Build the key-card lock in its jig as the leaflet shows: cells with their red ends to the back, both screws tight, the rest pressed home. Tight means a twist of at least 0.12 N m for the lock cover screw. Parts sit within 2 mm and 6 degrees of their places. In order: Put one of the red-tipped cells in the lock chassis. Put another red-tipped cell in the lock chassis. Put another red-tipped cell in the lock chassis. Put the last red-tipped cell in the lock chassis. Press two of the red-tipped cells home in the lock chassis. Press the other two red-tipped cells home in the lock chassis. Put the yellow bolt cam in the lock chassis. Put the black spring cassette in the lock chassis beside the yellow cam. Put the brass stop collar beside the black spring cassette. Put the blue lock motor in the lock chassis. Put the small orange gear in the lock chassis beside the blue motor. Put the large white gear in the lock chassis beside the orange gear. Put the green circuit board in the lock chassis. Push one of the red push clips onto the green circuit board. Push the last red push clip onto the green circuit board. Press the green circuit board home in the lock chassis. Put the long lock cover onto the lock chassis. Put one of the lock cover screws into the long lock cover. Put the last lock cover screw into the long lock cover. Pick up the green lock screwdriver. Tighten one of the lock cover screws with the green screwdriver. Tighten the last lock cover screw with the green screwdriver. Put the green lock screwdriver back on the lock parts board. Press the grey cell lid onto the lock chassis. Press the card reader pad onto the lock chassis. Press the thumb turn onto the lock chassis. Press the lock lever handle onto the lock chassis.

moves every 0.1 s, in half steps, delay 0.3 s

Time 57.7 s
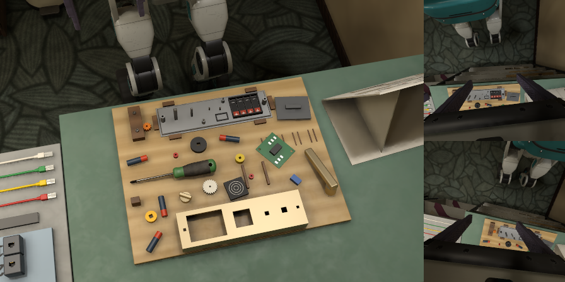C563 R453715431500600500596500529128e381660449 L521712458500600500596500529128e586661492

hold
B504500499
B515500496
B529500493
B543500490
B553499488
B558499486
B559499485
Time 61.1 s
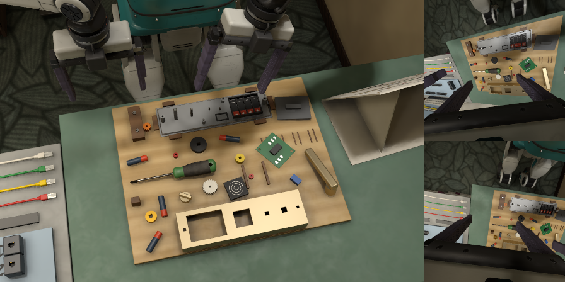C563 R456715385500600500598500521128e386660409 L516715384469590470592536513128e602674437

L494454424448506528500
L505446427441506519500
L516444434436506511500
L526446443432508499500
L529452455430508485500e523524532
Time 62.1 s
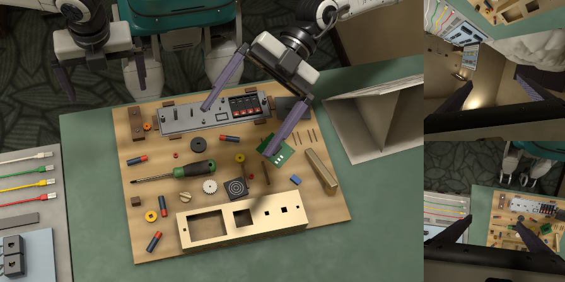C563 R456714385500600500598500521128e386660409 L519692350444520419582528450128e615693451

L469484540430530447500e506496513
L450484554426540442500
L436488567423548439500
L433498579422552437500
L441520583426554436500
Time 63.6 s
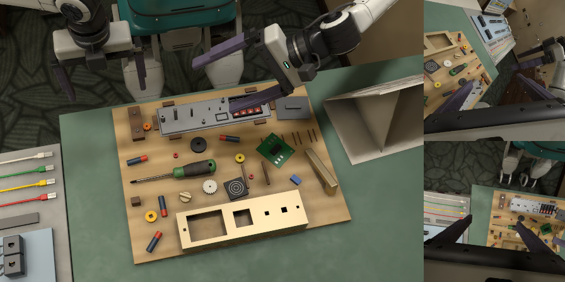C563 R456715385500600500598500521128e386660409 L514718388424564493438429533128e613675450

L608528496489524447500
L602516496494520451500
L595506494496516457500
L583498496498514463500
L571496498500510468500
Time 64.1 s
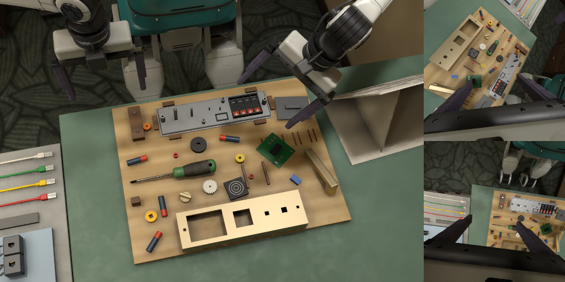C563 R456715385500600500598500521128e386660409 L543730388466594498425474560128e610668449

L558492498500508475500
L544492498502506480500e497498497
L529494499502504487500
L516498499499502492500
L506498500499500496500
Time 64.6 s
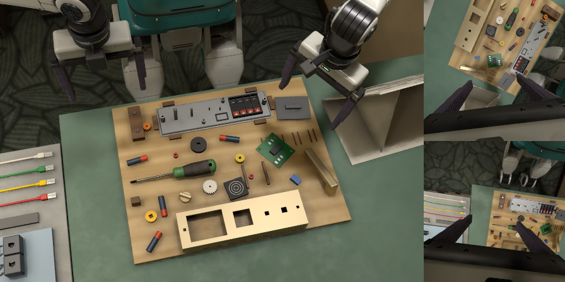C563 R456715385500600500598500521128e386660409 L563730387495600499427497569128e609665449

hold
hold
R503518495500498500500 L504510486500500500460
R507538489500496500460 L509522470500500500460
R515568480500494500460 L513536451500500500460
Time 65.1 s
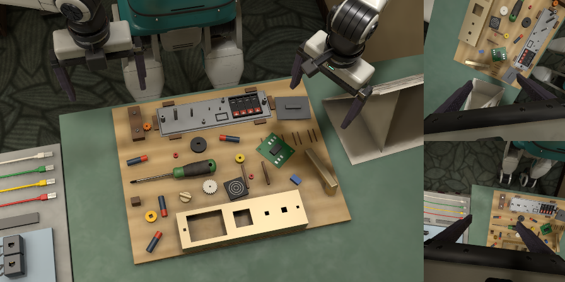C563 R456715385500600500598500521128e386660409 L566729387500600500428500569128e609664449

R519590475500492500460 L518546439
R520602470500492500500e517536473 L519544441500500500460
R522604470499492498460e521532474 L513534451500500500460
R520598472499492498460 L508522468498500501460
R519590475497492499477 L506514481498500501465
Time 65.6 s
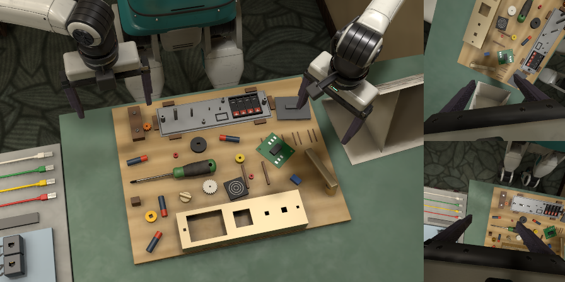C563 R459731380500600501597500526111e389667403 L570737376500600501428500569090e604669441

R516576478497494499500 L503506491
R513558483498496501500
R507538489
R504522492499498498500
R503510497499498498500
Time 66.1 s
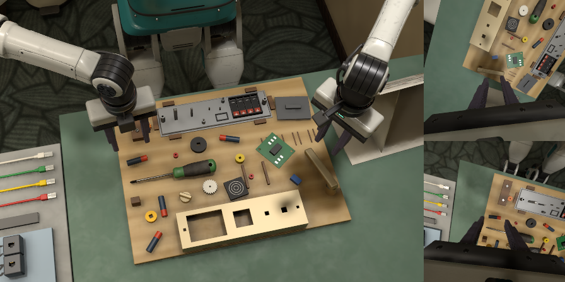C563 R464755373500600501595500532059e395676397 L572742369499600501428499569034e602671438

hold
hold
hold
hold
R500508500
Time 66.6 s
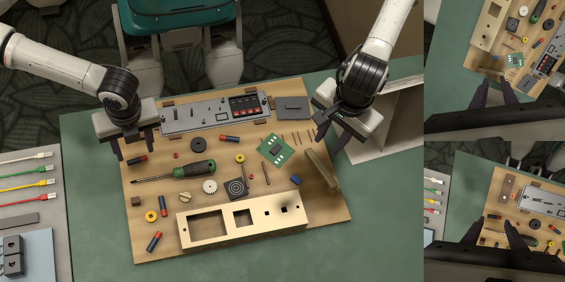C563 R465760372500600500594500534059e396678397 L572742369500600500428499569034e602671438

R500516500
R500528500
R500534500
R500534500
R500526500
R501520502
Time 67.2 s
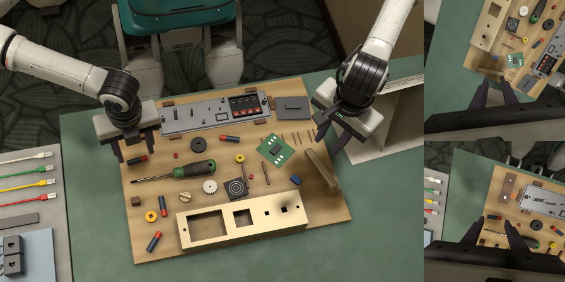C563 R465764372500600500594500534059e397680396 L572742369500600500428500569034e602671438

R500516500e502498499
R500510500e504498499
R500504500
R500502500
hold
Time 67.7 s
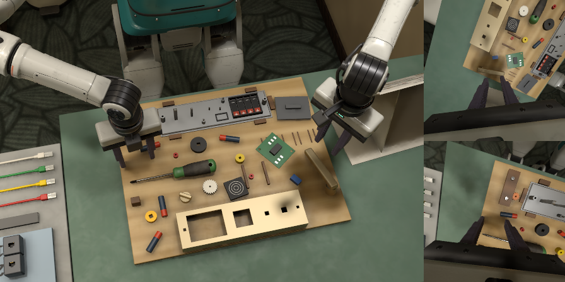C563 R465771372500600500594500534059e397682396 L572742369500600500428499569034e602671438

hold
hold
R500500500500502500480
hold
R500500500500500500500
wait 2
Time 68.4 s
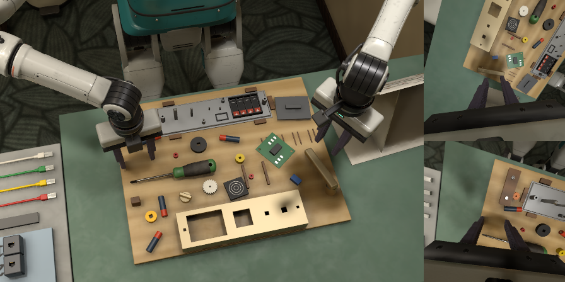C563 R465771372500600500594500533059e397682396 L572742369500600500428499569034e602671438

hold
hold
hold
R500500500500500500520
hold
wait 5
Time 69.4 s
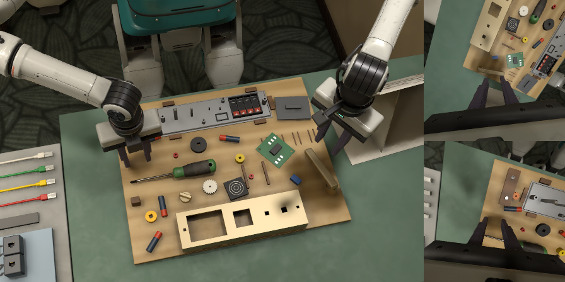C563 R466771372500600500594500533057e397682396 L572742369500600500428499569034e602671438

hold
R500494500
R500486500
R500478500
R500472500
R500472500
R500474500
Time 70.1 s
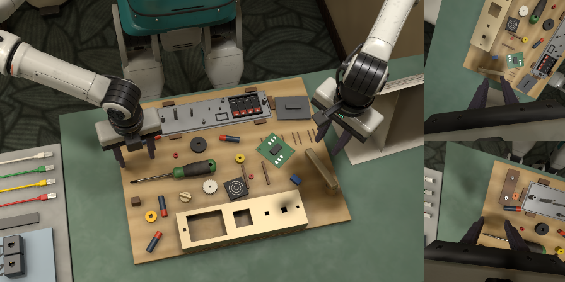C563 R465768372500600500594500533059e397681396 L572742369500600500428499569034e602671438

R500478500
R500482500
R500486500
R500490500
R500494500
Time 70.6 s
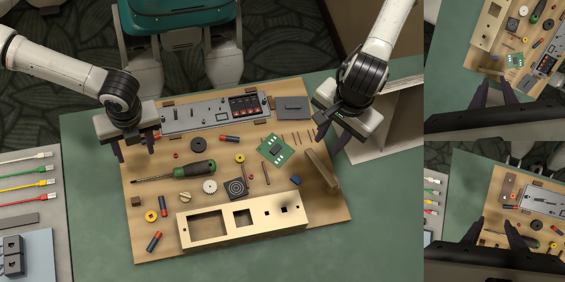C563 R465761372500600500594500533059e396678397 L572742369500600500428499569034e602671438

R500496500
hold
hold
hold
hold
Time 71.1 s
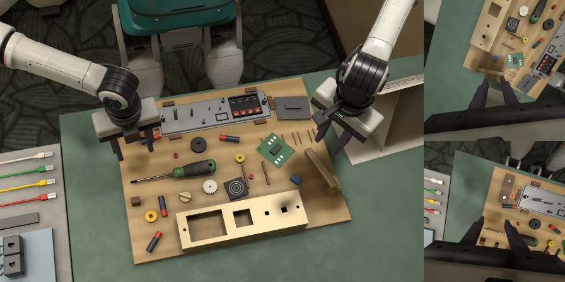C563 R465760372500600500594500533059e396678397 L572742369500600500428499569034e602671438

hold
R506500511504498501496
R514500523509496503500
R523500537515494506500
R527502544520492508500
R526502542520492508500
R522500535515492506500
R514500525509494503500
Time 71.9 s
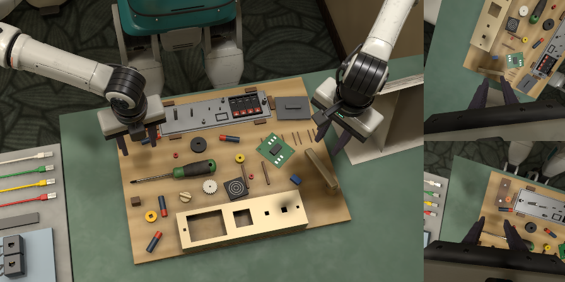C563 R469760378497600508593500536055e402678394 L572742369500600500428500569034e602671438

R509500514507498502500e513498496
Re506496498
R501500502
hold
hold
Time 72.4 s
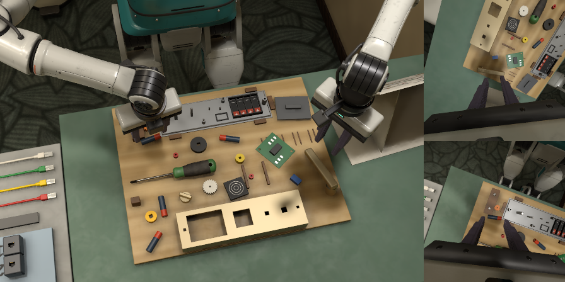C563 R473760385492598519591500541055e408678392 L572742369500600500428500569034e602671438

hold
R500508500
R500518500
R500528500
R500534500
R500534500
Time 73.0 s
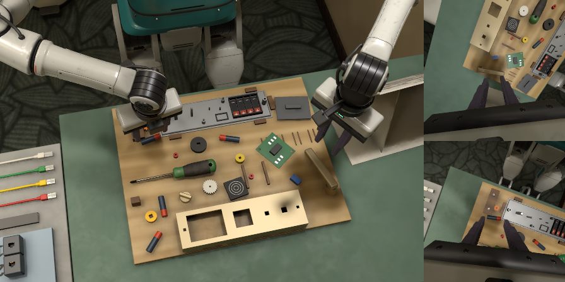C563 R473761385492598519591500541055e408679392 L572742369500600500428499569034e602671438

R500528500
R500522500
R500516500
R500510500
hold
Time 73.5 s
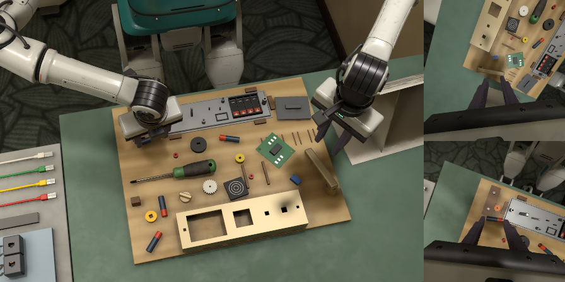C563 R473769385492598519591500541055e409683391 L572742369500600500428499569034e602671438

R500502500
hold
hold
hold
R500500500500500500484
hold
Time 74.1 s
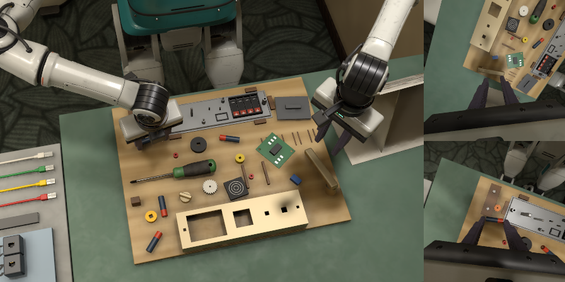C563 R473771385492598519591500541055e409684391 L572742369500600500428499569034e602671438

hold
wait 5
R500486500
R500470500
R504450501500504500500e501468504
R512440504500508500500e501466504
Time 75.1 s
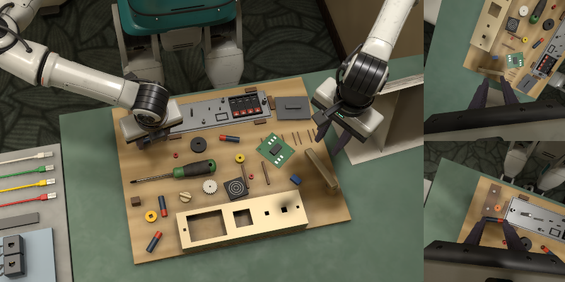C563 R473770385492598519591500541049e409684391 L572742369500600500428499569034e602671438

R528448514501522502500e513474500
R545464521503536501500e524480496
R566482527502552499500
R580494533499564498500
R586502537500568500500
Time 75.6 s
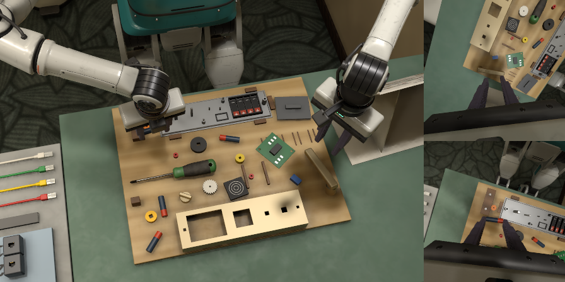C563 R477758387493598520596501529049e411677391 L572742369500600500428500569034e602671438

R588504536500570500500
R588504536499570498500
R587502534499570498500e550484498
R587502534499570498500e558478502
R587504534499572498500e563478505
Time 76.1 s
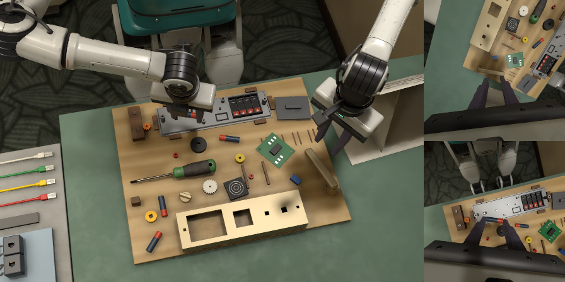C563 R502757398507598519593501463049e424675389 L572742369500600500428499569034e602671438

R585504533499572498500e568478509
R584502531499570498500e574478514
R575506528501562497500e569478517
R563510524501552497500e563486517
R544514517499538498500
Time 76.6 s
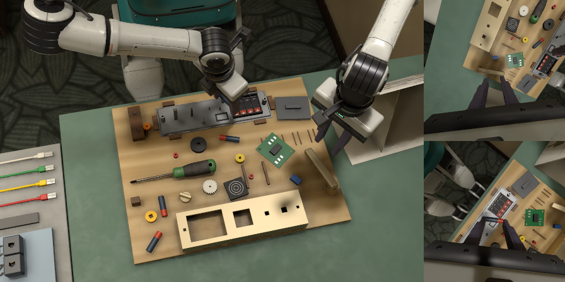C563 R523758406516598511555500417049e443669392 L572742369500600500428500569034e602671438

R527518510500524500500
R512520504
R504520501
R500516500
R500508500
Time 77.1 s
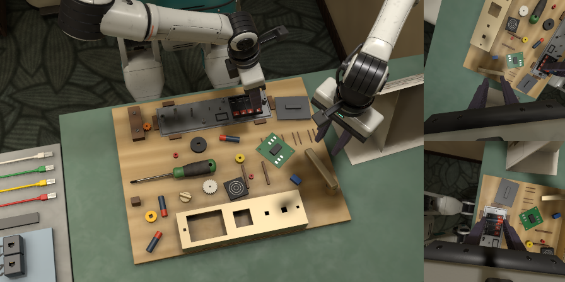C563 R536762412520598505522500402049e455668395 L572742369500600500428500569034e602671438

R500504500
hold
hold
hold
hold
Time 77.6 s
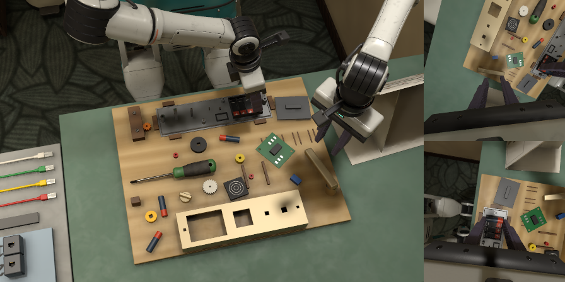C563 R536765412520598505522501402049e455669395 L572742369500600500428499569034e602671438

hold
R499502498500502500500
R499504498
R500508500
R500510500499500498500
R500512500
R500510500
R500506500
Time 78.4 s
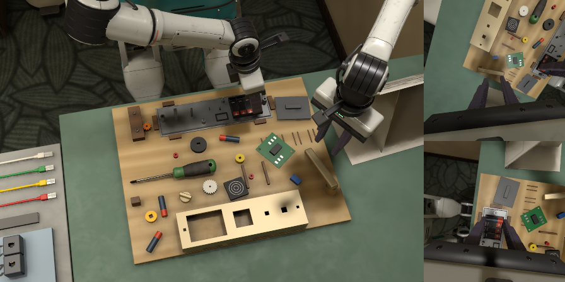C563 R536766411520598505521500402049e455670395 L572742369500600500428499569034e602671438

hold
hold
hold
R500500500500500500510
R500500500500500500506
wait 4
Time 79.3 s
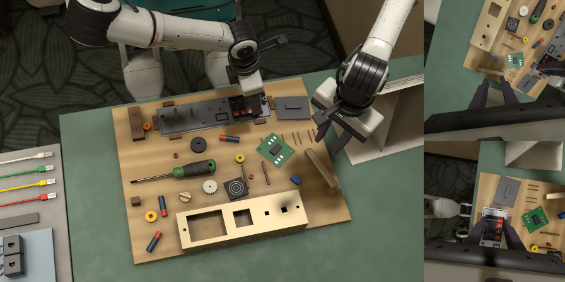C563 R536768411521598504521500402053e455670394 L572742369500600500428499569034e602671438

hold
hold
R500494500
R499486498
R496478495
R490476489501496502500
